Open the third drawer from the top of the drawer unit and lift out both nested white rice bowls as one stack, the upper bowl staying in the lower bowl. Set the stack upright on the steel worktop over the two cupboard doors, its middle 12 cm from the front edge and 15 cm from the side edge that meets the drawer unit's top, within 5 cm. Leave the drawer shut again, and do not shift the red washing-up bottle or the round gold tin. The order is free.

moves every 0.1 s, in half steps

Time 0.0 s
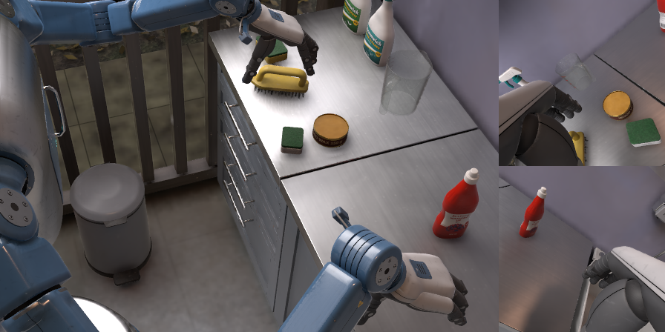C550 R575781399500600500597500526136t521485675i530648677m506649678r482650673l460647646e476767318 L524793570500600499404500473136t521515675i530352677m506351678r482350673l460353646e405787605

R497498501 L497498501
L492498499501498498500t500497501i500503501m500504500r500504500l500503501
L484500496501496496500t500493501i500507501m500507500r500507500l500505503
L467506492505490493500t500490501i500510501m500510500r500510500l500507504
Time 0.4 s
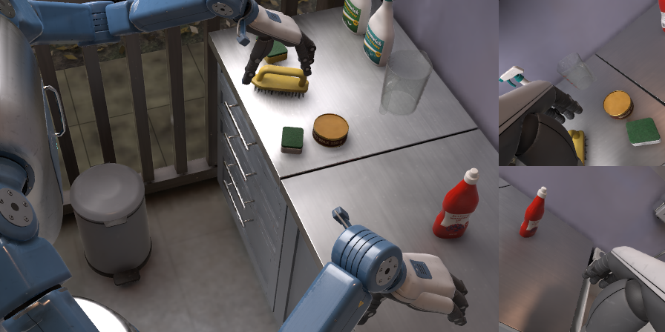C550 R575781400499600500597500526136t521485675i530648677m506649678r482650673l460647646e476767318 L522793570502600500404502471132t521510677i530357678m506356678r482356673l460356648e404787605

L449512487508484490500t500489500i500510500m500511500r500510500l500506503
L430516482509478486500t500490500i500510500m500511500r500511500l501506503
R496496499 L416520479513474483500t500490500i500510500m500511500r500511500l501506503
L407522475513470482500t500490500i500510500m500511500r500511500l500506503
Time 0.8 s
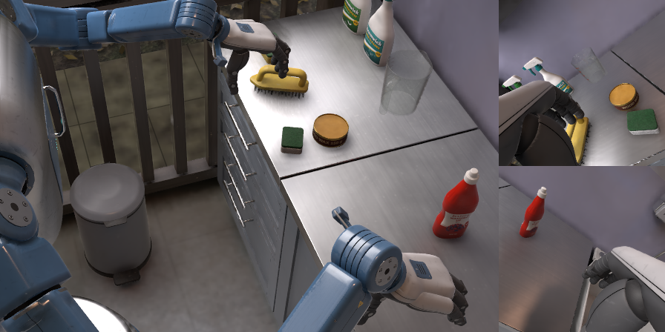C550 R575781399500600500597500526136t521485675i530648677m506649678r482650673l460647646e476767318 L509797567513599509411515456105t522497677i530371678m506370678r482370673l461365652e392792605

L403526474515470482500t500489500i500510500m500511500r500511500l500507503
L404534476515470484500t500489500i500511500m500511500r500511500l500508503
L406546477515470482500t500489500i500511500m500511500r500511500l500509502e433532479
L412564479515474482500t500490500i500511500m500511500r500511500l500510501e421530478
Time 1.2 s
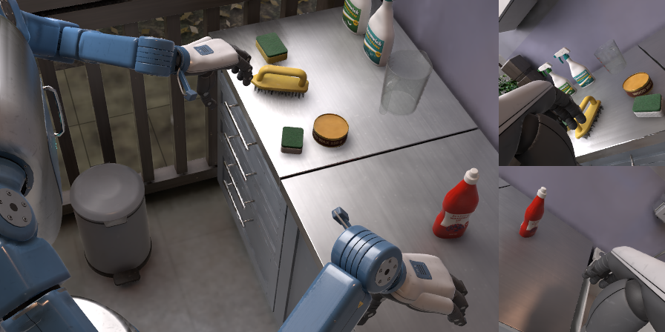C550 R575781399500600500597500526136t521485675i530648677m506649678r482650673l460647646e476767318 L490804562524594522426533441078t522484677i530384678m506384678r482384673l461376656e377799602

L422584485515480482500t500490500i500511500m500511500r500511500l500510500e408524478
L438602494515488484500t500490500i500511500m500511500r500511500l500510499e406514482
L457614501513494483500t500491500i500511500m500511500r500511500l500510500e413504488
L474618505511502487500t500491500i500511500m500511500r500511500l500510500e427496496
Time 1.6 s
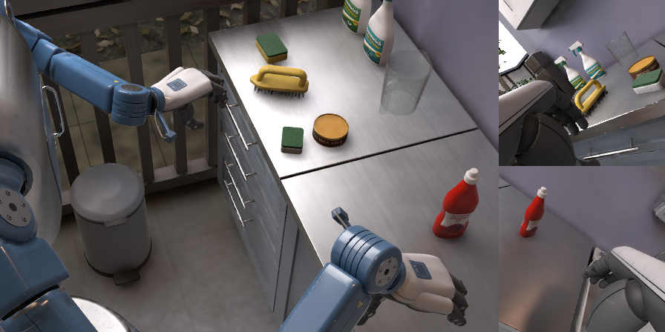C550 R575781399500600500597500526136t521485675i530648677m506649678r482650673l460647646e476767318 L480824562534588534436548439052t522472677i530398678m506398678r482398673l461389655e357802598

L486618510509506488500t500491500i500506500m500505500r500505500l500510500e443492498
L491618512509508488500t500491500i500505500m500505500r500505500l500510500e456492498
L493618512507510488500t500494499i500506499l500507500e464498493
L493618512507510488500t500501500i500502500m500502500r500501500l500501500e472504489
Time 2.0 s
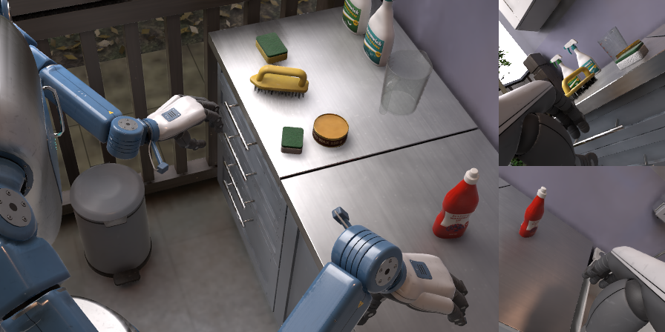C550 R575781399500600500597500526136t521485675i530648677m506649678r482650673l460647646e476767318 L479848564543582537437557446035t522462676i530406678m506405678r482404673l461400655e347800597

L493616512506510489500t499500500r500501500l500501500e482510485
L493616512507508488500t500493499i500503499m500502499e491516479
L495616513507508488500t501482496i500509498m500505499e497520475
L495618513509510488500t500501500i500499500m499500500e502526471
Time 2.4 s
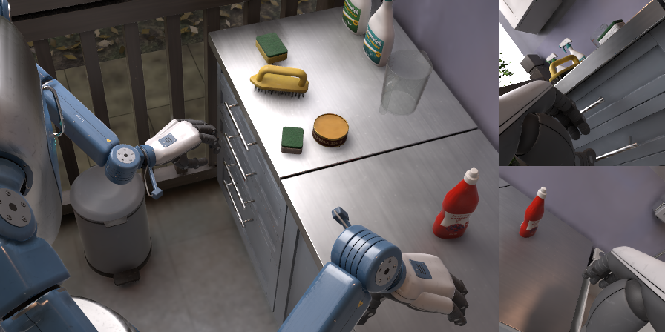C550 R575781399500600500597500526136t521485675i530648677m506649678r482650673l460647646e476767318 L479872567552576539439565454022t522453674i530412677m506408677r482405673l461401655e344803593

L495618513509510488500t500506502m500498501e508530467
L493618512506508489500e516534463
L495616513506508489500t500503501e526536461
L495614513506508489500e533540457
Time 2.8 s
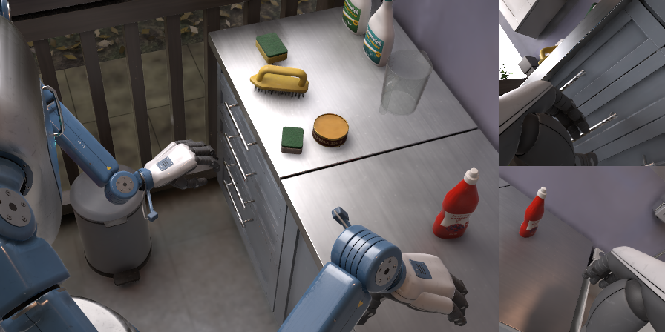C550 R575781399500600500597500526136t521485675i530648677m506649678r482650673l460647646e476767318 L479896569561569539443572462035t521462677i530405678m506405678r482405673l461401655e346810586

L497614514508508490500e539542453
L495604513508508490500e544540452
L496588511505506491500
L495564507504504495500
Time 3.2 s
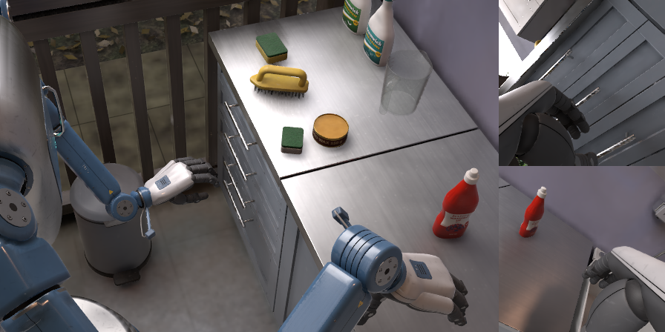C550 R575781399500600500597500526136t521485675i530648677m506649678r482650673l460647646e476767318 L479916572568562539447579469035t521462677i530405678m506405678r482405673l461401655e355818576

L497542503503502499500
L499520504
hold
hold
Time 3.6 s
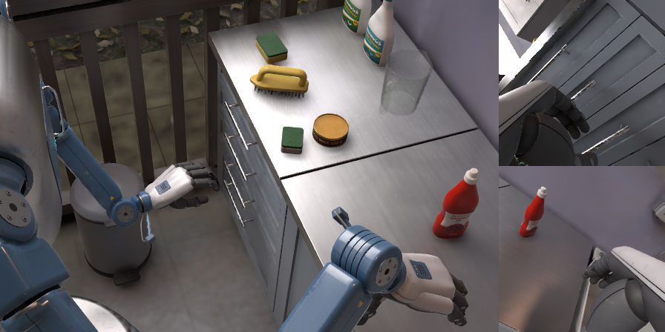C550 R575781399500600500597500526136t521485675i530648677m506649678r482650673l460647646e476767318 L479920572569561539447579470035t521462677i530405678m506405678r482405673l461401655e358821573

hold
hold
hold
L497500501
hold
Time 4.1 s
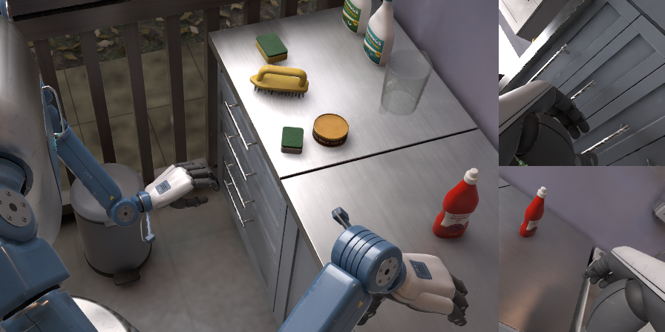C550 R575781399500600500597500526136t521485675i530648677m506649678r482650673l460647646e476767318 L479920572568562539446579470035t521462677i530405678m506405678r482405673l461401655e358820573

L497498501
hold
hold
L500500500
L507502503
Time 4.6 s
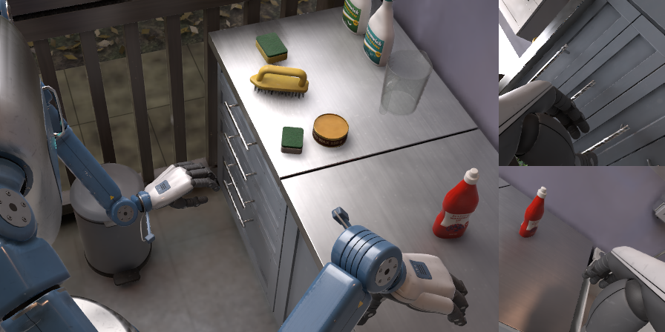C550 R575781399500600500597500526136t521485675i530648677m506649678r482650673l460647646e476767318 L479920572568562539446579470035t521462677i530405678m506405678r482405673l461401655e358820573

L521506508
L540514518
L557524524
L568530528
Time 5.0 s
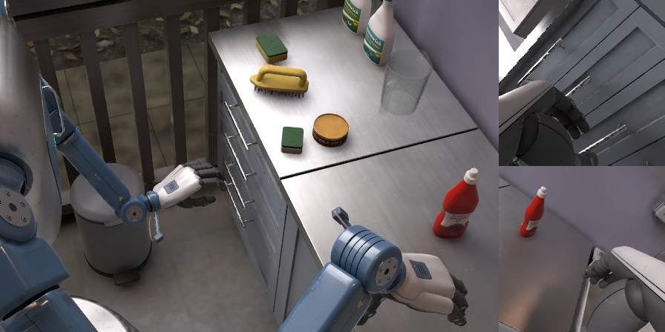C550 R575781399500600500597500526136t521485675i530648677m506649678r482650673l460647646e476767318 L484922575568561539447579470035t521462677i530405678m506405678r482405673l461401655e365822570

L569532526
L560526523
L549520519
L534514513
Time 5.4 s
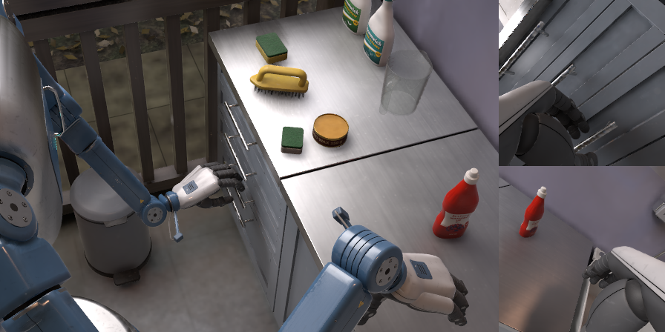C550 R575781399500600500597500526136t521485675i530648677m506649678r482650673l460647646e476767318 L498929580569561539447579470035t521462677i530405678m506405678r482405673l461401655e379825563

L522510509
L509506504
L502500501
hold
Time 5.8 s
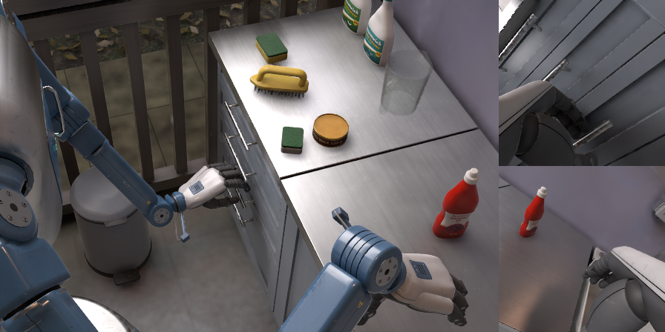C550 R575781399500600500597500526136t521485675i530648677m506649678r482650673l460647646e476767318 L502931581568562539446579470035t521462677i530405678m506405678r482405673l461401655e384826561

hold
Lt500497500i500501500m500502500r500502500l500502500
Lt500494500i500505500m500506500r500505500l500505500
Lt500494500l500505500
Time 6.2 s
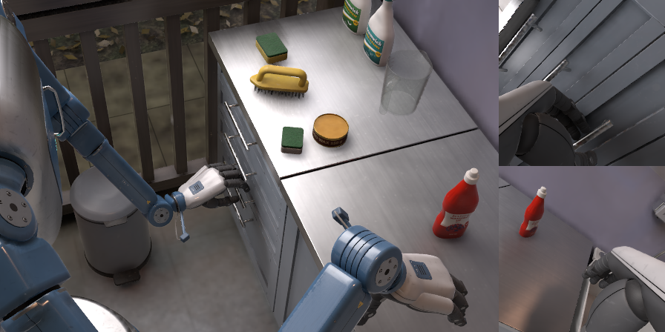C550 R575781399500600500597500526136t521485675i530648677m506649678r482650673l460647646e476767318 L502931581568562539446579470028t521458677i530408678m506409678r482408673l461404655e383826561

Lt500495500i500505500m500506500r500505500l500505500
Lt500495500i500505500m500506500r500505500l500506500
Lt500495500i500505500m500506500r500505500l500506500
Lt500495500i500505500m500506500r500505500l500506500
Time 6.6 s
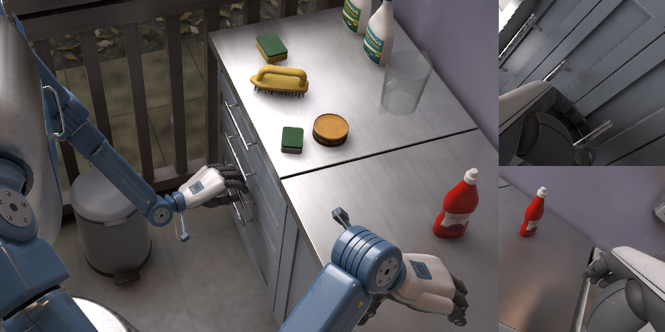C550 R575781399500600500597500526136t521485675i530648677m506649678r482650673l460647646e476767318 L502931581568562539446579470015t522452677i530414678m506416678r482414673l461411655e383826561

Lt500495500i500505500m500506500r500505500l500506500
Lt500495500i500505500m500506500r500500499l500506500
Lt500495500i500505500m500506500r500499500l500506500
Lt500495500i500505500m500500499l501506500
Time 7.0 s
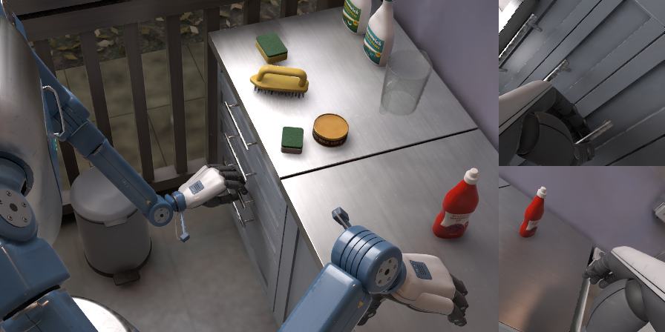C550 R575781399500600500597500526136t521485675i530648677m506649678r482650673l460647646e476767318 L502931581568562539446579470005t522447677i530420678m506421679r482414673l460419655e383825561

Lt499495500i500505500l501506500
Lt500500499i500506500
Lt500493497i500503498m500506498r500502499l500503500
Lt502481493i499509496m500510497r500504499
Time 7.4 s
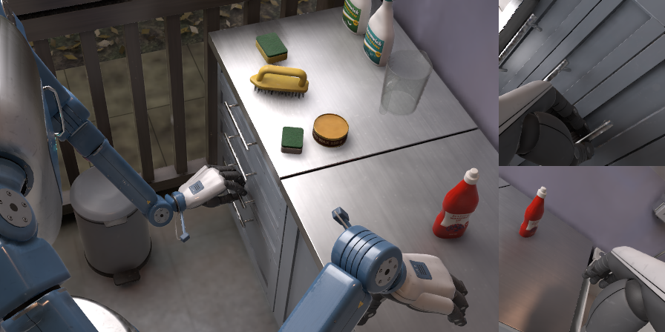C550 R575781399500600500597500526136t521485675i530648677m506649678r482650673l460647646e476767318 L502931581568562539446579470002t522446677i530424679m506420678r482414673l461424655e383825561

Lt503469487i499513493m501512495r500504498
Lt504467486i499514494r501504499
L492496499r501504499
L485496494t504470487
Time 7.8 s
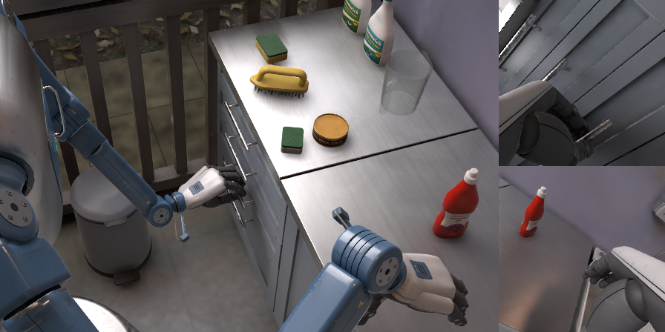C550 R575781399500600500597500526136t521485675i530648677m506649678r482650673l460647646e476767318 L502931581568562540446579470000t522442676i530426677m506422678r483415673l461424655e383826561

L470496489r500505498
L454496485
L436496478
L423496473
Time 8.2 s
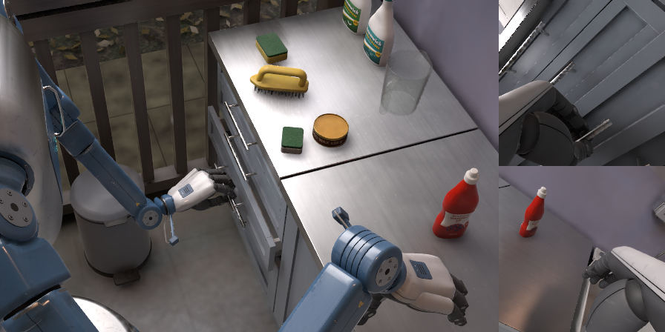C550 R575781399500600500597500526136t521485675i530648677m506649678r482650673l460647646e476767318 L492931578568562540446579470000t522442676i530426677m506422678r482415672l461424655e377826563

L410496468
L400496464
L391496461
L389496460
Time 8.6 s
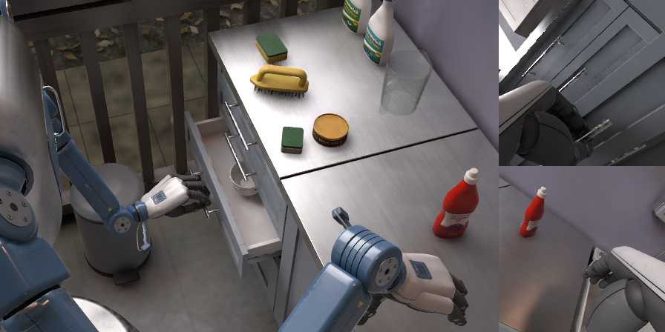C550 R575781399500600500597500526136t521485675i530648677m506649678r482650673l460647646e476767318 L475931571568562540446578470000t522442676i530426677m506422678r482415672l461424655e362825565

L389496460
L391496461
L389496460
L389496460
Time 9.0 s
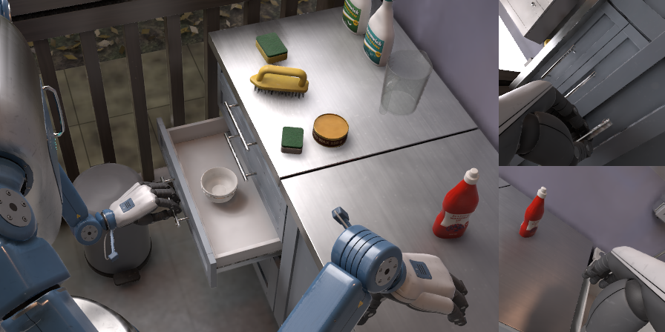C550 R575781399500600500597500526136t521485675i530648677m506649678r482650673l460647646e476767318 L450931562568562540446579470000t522442676i530426677m506422678r482415672l461424655e348823565

L389496460
L391496461499500497500
L391496461
L395496462
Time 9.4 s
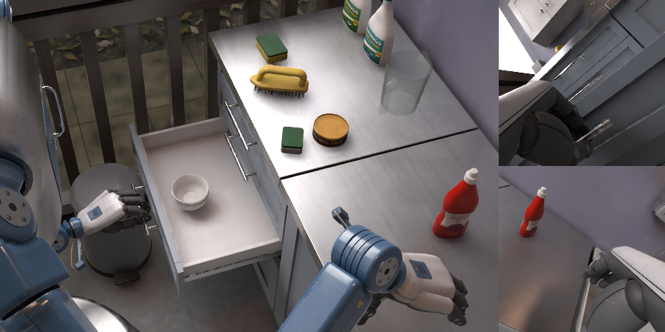C550 R575781399500600500597500526136t521485675i530648677m506649678r482650673l460647646e476767318 L428931554569561539446579470000t522442676i530426677m506422678r482415672l461424655e336821563

L407496464e461490490
L420496469
L436496476
L450496481
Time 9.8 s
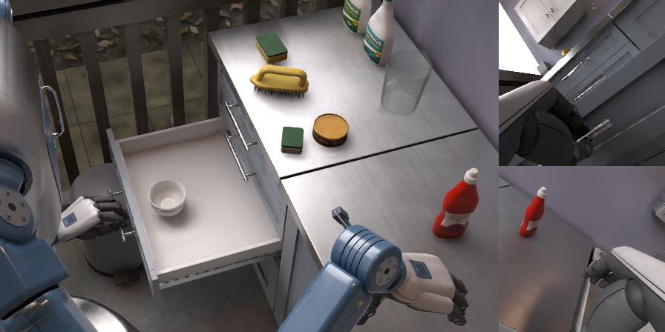C550 R575781399500600500597500526136t521485675i530648677m506649678r482650673l460647646e476767319 L412931549569561539446579470000t522442676i530426677m506422678r482415672l461424655e329820560

L466494487
L479494492
L491496496
hold
